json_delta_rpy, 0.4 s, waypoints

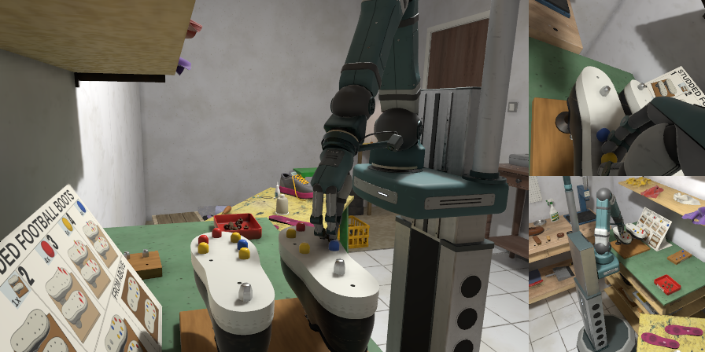R 382 319 200, 1 0 -100, 73 68 1, 8, tips 15 34 124, 24 56 125, 7 58 125. Base. Camera 638 882 409, -24 -95 -19, -97 24 1

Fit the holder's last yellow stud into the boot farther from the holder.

{"arm": {"position": {"x": -1.1, "y": -0.9, "z": 3.6}, "rotation": {"roll": 0.0, "pitch": 0.1, "yaw": 0.0}, "grip": 0.00, "thumb": {"thumb_x": 0.4, "thumb_y": 9.0, "thumb_z": -2.4}, "index": {"index_x": -0.9, "index_y": -3.9, "index_z": -1.1}, "middle": {"middle_x": -0.4, "middle_y": -4.1, "middle_z": -1.5}}}
